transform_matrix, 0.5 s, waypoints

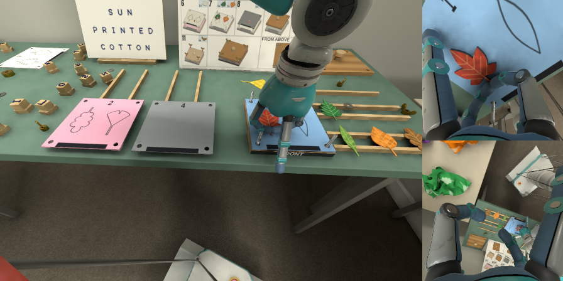R 321 -401 1245, 0 0 -100, 0 100 0, 30, tips 0 -22 111, 96 0 108, 0 21 111, -96 0 108. L 413 22 818, 3 2 -100, 39 -92 0, 0, tips 0 5 111, 88 0 115, 0 -6 111, -86 0 117. Base. Head 25 50. Camera 146 33 1074, 58 27 -77, 42 -91 0
right matrix: -1.000 0.001 -0.001 0.321 0.001 1.000 -0.003 -0.401 0.001 -0.003 -1.000 1.245; gripper: 0.030; thumb: 0.000 -0.022 0.111; index: 0.096 0.000 0.108; middle: 0.000 0.021 0.111; ring: -0.096 0.000 0.108
left matrix: 0.922 0.386 0.035 0.413 0.385 -0.923 0.019 0.022 0.040 -0.004 -0.999 0.818; gripper: 0.000; thumb: 0.000 0.005 0.111; index: 0.088 0.000 0.115; middle: 0.000 -0.006 0.111; ring: -0.086 0.000 0.117
base: 0.000 0.000 0.000
head: 0.438 0.873

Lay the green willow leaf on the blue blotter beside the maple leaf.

right matrix: -1.000 0.000 -0.001 0.321 0.000 1.000 0.000 -0.401 0.001 0.000 -1.000 1.245; thumb: 0.000 -0.022 0.112; index: 0.097 0.000 0.108; ring: -0.097 0.000 0.108
left matrix: 0.922 0.386 0.035 0.413 0.386 -0.922 0.019 0.022 0.040 -0.004 -0.999 0.818; gripper: 0.014; thumb: 0.000 0.014 0.111; index: 0.095 0.000 0.109; middle: 0.000 -0.013 0.111; ring: -0.094 0.000 0.111
base: 0.001 0.000 -0.001
head: 0.435 0.873
